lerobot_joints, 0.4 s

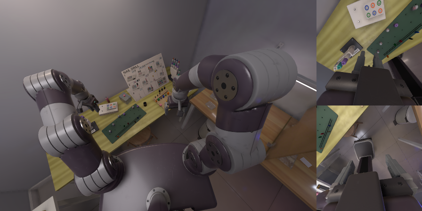R joints -9 -4 22 126 0 37 9, 317 -149 1115, 0 0 -100, 0 -100 0, 94. L joints 23 38 23 81 -1 38 -43, 472 365 994, 0 1 -100, -35 -94 0, 27. Torso joints 814. Base. Camera 11 -9 1676, 54 -8 -84, -14 -99 0
{"right_j1.pos": -8.7, "right_j2.pos": -4.2, "right_j3.pos": 21.9, "right_j4.pos": 125.9, "right_j5.pos": -0.1, "right_j6.pos": 36.5, "right_j7.pos": 8.8, "right_grip.pos": 100, "left_j1.pos": 22.9, "left_j2.pos": 37.7, "left_j3.pos": 23.0, "left_j4.pos": 81.1, "left_j5.pos": -0.7, "left_j6.pos": 38.2, "left_j7.pos": -43.0, "left_grip.pos": 28, "t1.pos": 813.6, "forward.pos": 0.0, "left.pos": 0.0, "turn_left.pos": 0.0}

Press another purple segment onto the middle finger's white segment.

{"right_j1.pos": -8.7, "right_j2.pos": -4.2, "right_j3.pos": 21.9, "right_j4.pos": 125.9, "right_j5.pos": 0.0, "right_j6.pos": 36.5, "right_j7.pos": 8.7, "right_grip.pos": 100, "left_j1.pos": 8.1, "left_j2.pos": 42.5, "left_j3.pos": 22.3, "left_j4.pos": 76.7, "left_j5.pos": -0.2, "left_j6.pos": 38.4, "left_j7.pos": -5.2, "left_grip.pos": 28, "t1.pos": 813.6, "forward.pos": 0.0, "left.pos": 0.0, "turn_left.pos": 0.0}
